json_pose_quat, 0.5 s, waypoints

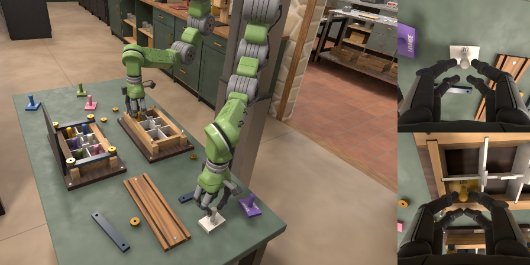R 429 -76 77, 0 0 -100, 2 100 0, 16, tips 19 -16 147, 18 16 147, -18 7 144, -18 -8 143. L 440 487 62, 0 0 -100, 99 11 0, 25, tips 18 21 146, 18 -20 146, -18 -15 146, -18 14 146. Base. Camera 838 912 697, -51 -66 -55, -82 56 9
{"right": {"position": [0.429, -0.076, 0.077], "rotation": [0.001, -0.011, -1.000, 0.001], "gripper": 0.016, "thumb": [0.019, -0.016, 0.147], "index": [0.018, 0.016, 0.147], "middle": [-0.018, 0.007, 0.144], "ring": [-0.018, -0.008, 0.143]}, "left": {"position": [0.440, 0.487, 0.062], "rotation": [0.001, 0.668, 0.744, 0.003], "gripper": 0.025, "thumb": [0.018, 0.021, 0.146], "index": [0.018, -0.020, 0.146], "middle": [-0.018, -0.015, 0.146], "ring": [-0.018, 0.014, 0.146]}, "base": [0.000, 0.000, 0.000]}

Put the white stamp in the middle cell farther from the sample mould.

{"right": {"position": [0.429, -0.077, 0.100], "rotation": [0.001, -0.007, -1.000, 0.001], "gripper": 0.029, "thumb": [0.019, -0.025, 0.147], "index": [0.018, 0.025, 0.147], "middle": [-0.018, 0.024, 0.146], "ring": [-0.018, -0.024, 0.146]}, "left": {"gripper": 0.007, "thumb": [0.018, 0.009, 0.143], "index": [0.018, -0.003, 0.141], "middle": [-0.018, 0.001, 0.140], "ring": [-0.018, -0.002, 0.140]}}
